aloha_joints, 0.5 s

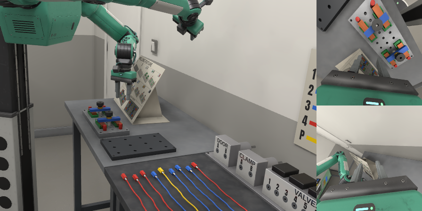R joints 94 32 -99 90 -35 39 -28, 630 41 449, -3 88 -48, 83 -25 -51, 40. L joints 41 46 -80 129 47 -91 -28, 346 163 134, -1 1 -100, -95 30 1, 46. Torso joints 916. Base. Camera 727 -1286 549, -14 95 -29, 98 16 6
[0.707, 0.799, -1.395, 2.251, 0.827, -1.582, -0.481, 0.42, 1.639, 0.552, -1.732, 1.574, -0.611, 0.673, -0.481, 0.36, 0.916, 0.000, 0.000, 0.000]

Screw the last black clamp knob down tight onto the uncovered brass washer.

[0.808, 0.647, -1.308, 1.963, 0.933, -1.583, -0.469, 0.42, 1.640, 0.553, -1.733, 1.577, -0.612, 0.672, -0.480, 0.36, 0.917, 0.000, 0.000, 0.000]
